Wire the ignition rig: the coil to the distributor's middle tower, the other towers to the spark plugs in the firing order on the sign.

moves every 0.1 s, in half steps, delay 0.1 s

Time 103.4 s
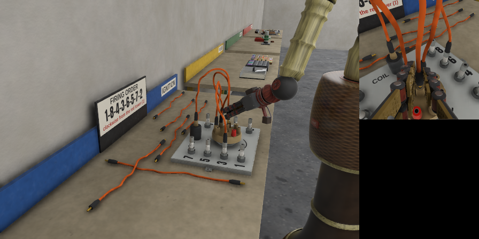C522 R554607533450556567580500560013e631475509

hold
hold
R501498506
hold
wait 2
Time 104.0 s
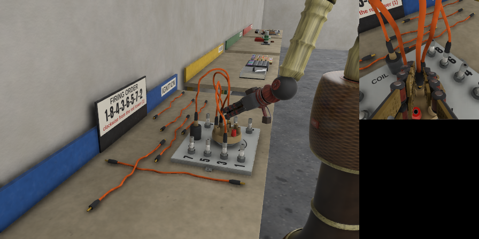C522 R554607534450556567580500560013e631475509

R502500502505500507500
R504506499509500513500
R504510499508500509500
R502510500503500504500
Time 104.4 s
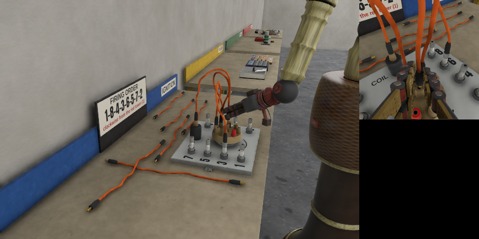C522 R554608534448552568580501560013e630478508

R502510502
R501510504
R503506504
hold
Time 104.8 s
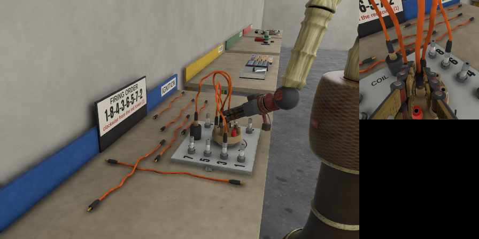C522 R554610533448549569580502560013e629481506

hold
R501516504498500500500
R501526506
R501524506
